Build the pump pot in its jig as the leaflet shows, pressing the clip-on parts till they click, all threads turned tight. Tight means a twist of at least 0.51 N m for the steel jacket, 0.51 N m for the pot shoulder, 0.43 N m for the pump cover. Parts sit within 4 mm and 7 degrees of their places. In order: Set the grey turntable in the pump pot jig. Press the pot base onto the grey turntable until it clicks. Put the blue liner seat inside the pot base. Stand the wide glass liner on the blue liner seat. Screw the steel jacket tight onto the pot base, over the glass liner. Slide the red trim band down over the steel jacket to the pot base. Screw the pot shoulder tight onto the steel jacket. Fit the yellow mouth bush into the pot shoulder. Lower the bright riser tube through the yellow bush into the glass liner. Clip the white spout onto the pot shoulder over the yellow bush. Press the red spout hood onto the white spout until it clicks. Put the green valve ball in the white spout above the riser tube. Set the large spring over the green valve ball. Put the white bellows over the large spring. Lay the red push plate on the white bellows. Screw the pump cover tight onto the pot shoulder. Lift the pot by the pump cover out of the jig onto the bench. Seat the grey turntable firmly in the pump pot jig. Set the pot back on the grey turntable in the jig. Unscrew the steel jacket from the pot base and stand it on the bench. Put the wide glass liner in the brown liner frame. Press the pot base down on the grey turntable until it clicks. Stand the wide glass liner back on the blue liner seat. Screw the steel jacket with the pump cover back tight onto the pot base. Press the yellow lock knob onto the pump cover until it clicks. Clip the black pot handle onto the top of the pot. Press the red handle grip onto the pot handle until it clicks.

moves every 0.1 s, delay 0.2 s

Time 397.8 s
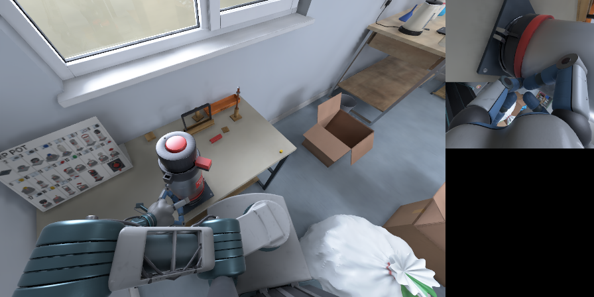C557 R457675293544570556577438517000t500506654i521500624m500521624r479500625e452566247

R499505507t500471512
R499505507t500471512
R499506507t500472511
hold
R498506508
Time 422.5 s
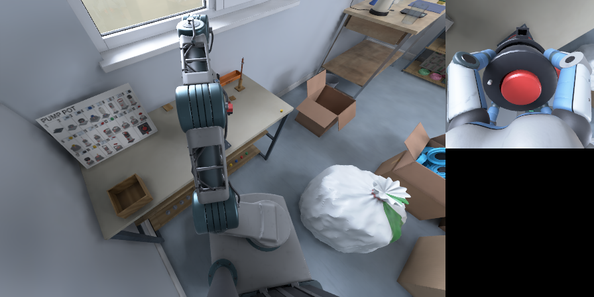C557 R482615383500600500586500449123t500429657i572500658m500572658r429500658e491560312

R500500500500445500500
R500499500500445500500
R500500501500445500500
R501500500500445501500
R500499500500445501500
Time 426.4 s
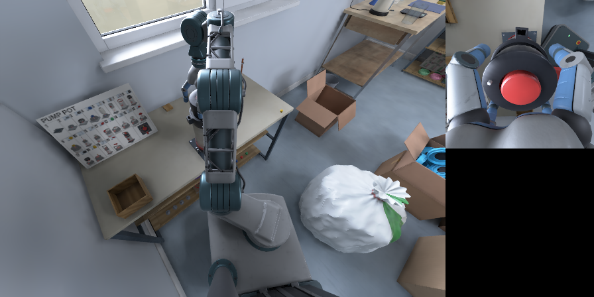C557 R482614383500600500479500402147t500417658i583500658m500583658r417500658e499558322

R500500500500555499500
R500499500500555499500
R500499500501555499500
R500499500501555500500
R500499500500555500500
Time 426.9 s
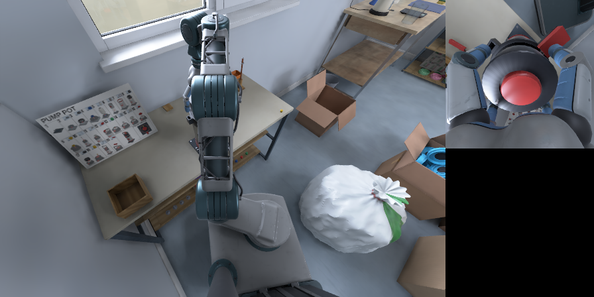C557 R482615383500600499406500465146t500418658i582500658m500582658r417500658e496558316

R500499501500555500500
R500500501500554499500
R500499500500554499500
R499498500500555500500
R500498501501555500500
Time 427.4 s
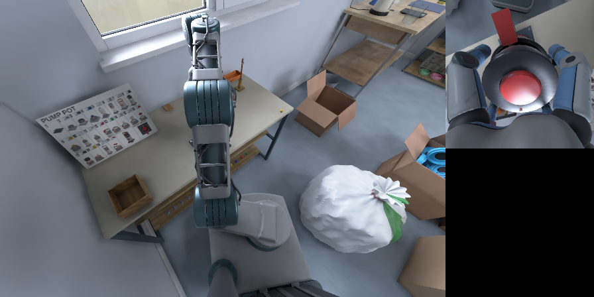C557 R482615383500600500422500563146t500418658i582500658m500582658r417500658e493558313

R501499500500555500500
R500500499500554500500
R499501500500554500500
R500501501500555500500
R501501500500555500500
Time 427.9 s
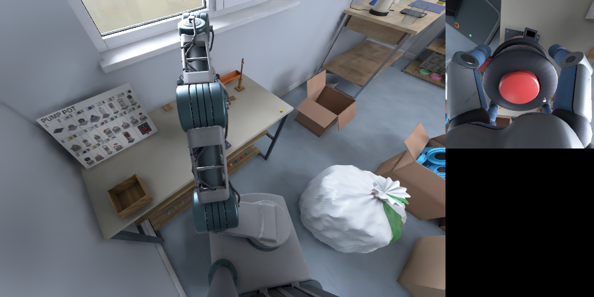C557 R482614383500600500514500599146t500418658i582500658m500582658r417500658e489559313

R501500500500555499500
R500500500500555499500
R501501500500554500500
R500501499500550500500
R500500499500532500500
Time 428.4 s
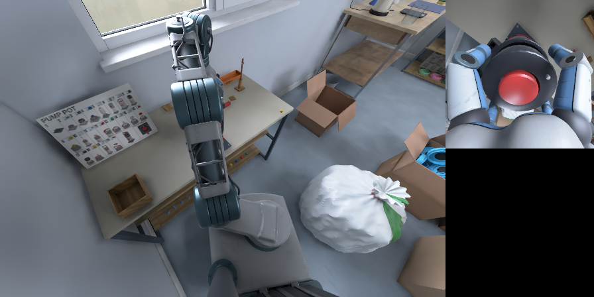C557 R482615383500600500593500537146t500418658i582500658m500582658r417500658e487559315

hold
R500500500
hold
hold
hold
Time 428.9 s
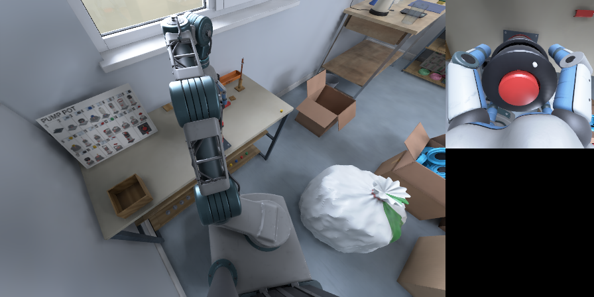C557 R482615383500600500600500499146t500418658i582500658m500582658r417500658e486559317

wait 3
Rt500512500i489500500m500489500r511500500
hold
Rt500511500i490500500m500489500r511500500
Rt500501500i491500500m500491500r509500500
Rt500508501i490500501m500489501r511500501
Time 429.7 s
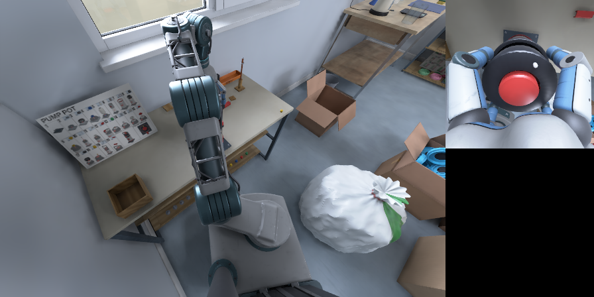C557 R482615383500600500600500500128t500427658i574500658m500574658r426500658e486559317

Rt500518500i475500500m500474500r525500500
Rt500526499i463500498m500463498r537500498
R500499500500495499500m500463498r537500498
R500499500500487499500m500463498
R501499500500474500500
R501499500500463500500
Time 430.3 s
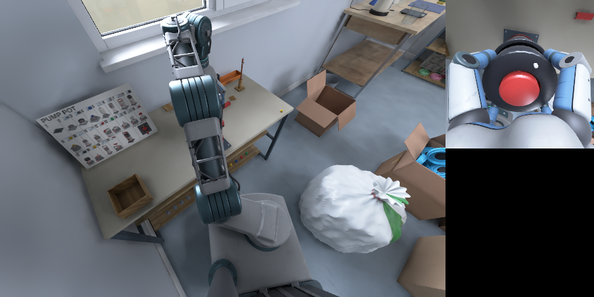C557 R482615383500600500600500509124t500429658i571500658m500572658r428500658e487558316

R500499500500453500500
R501498500500447500500
R501498500500445500500
R500498500500445500500
R500499499501447500500
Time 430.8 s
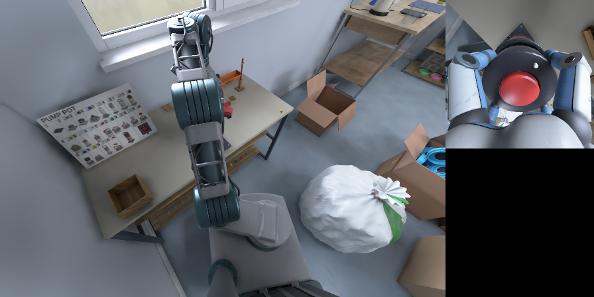C557 R482614383500600500557500582123t500429658i571500658m500572658r428500658e488558314

R501498499501450500500
R501498500500455500500e509490497
R501499501500463500500
R501499500500479500500
hold
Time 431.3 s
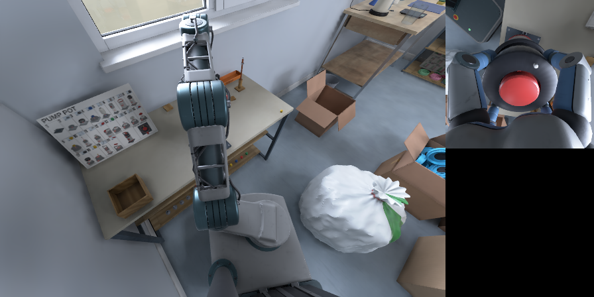C557 R482615383500600500472500596123t500429658i571500658m500572658r428500658e492557312

hold
hold
hold
hold
R500498500
hold
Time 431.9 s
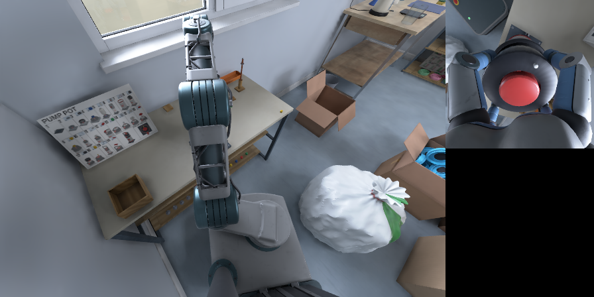C557 R482615383500600500466500594123t500429658i571500658m500572658r428500658e492557312

hold
hold
hold
Re502492499
Re505488499
R501498501e507488500
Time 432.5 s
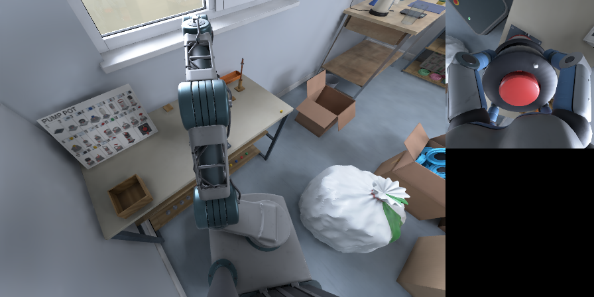C557 R482615383500600500467500594123t500429658i571500658m500572658r428500658e492555312

Re508490501
Re509491501
Re510493501
Re511494501
Re511495501
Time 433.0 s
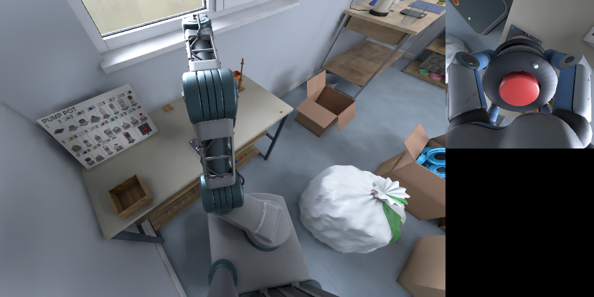C557 R482615383500600500467500594123t500429658i571500658m500572658r428500658e496550312

hold
hold
hold
R500497500501490500500
R500497500501479500500
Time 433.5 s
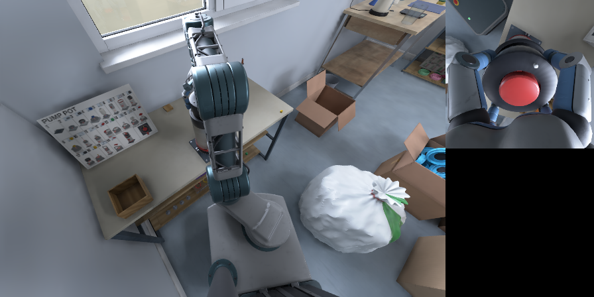C557 R482615383500600500467500594123t500429658i571500658m500572658r428500658e499549313

R500497500501467500500
R500496500501458500500
R500496500501452500500
R500496500501450500500
R500496500501453500500
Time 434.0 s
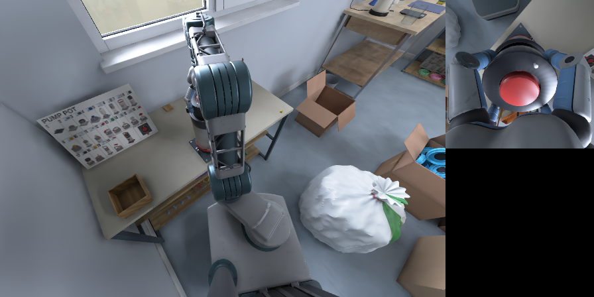C557 R482615383500600500423500563123t500429658i571500658m500572658r428500658e501548313

R500496500501457500500
R500495500501462500500
R500495500501467500500
R501496499501473500500
R501497499500480501500
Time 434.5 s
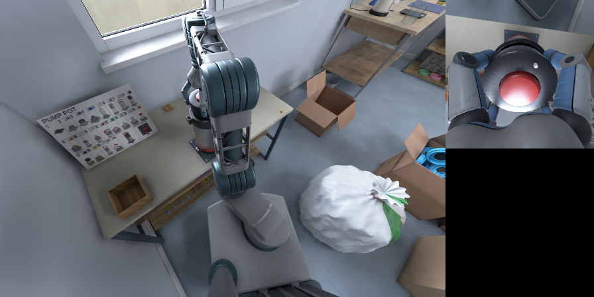C557 R482615383500600500401500487123t500429658i571500658m500572658r428500658e504548314

R500497500500490501500
R501496500500497500500
R500495499
R500495499
R501494499
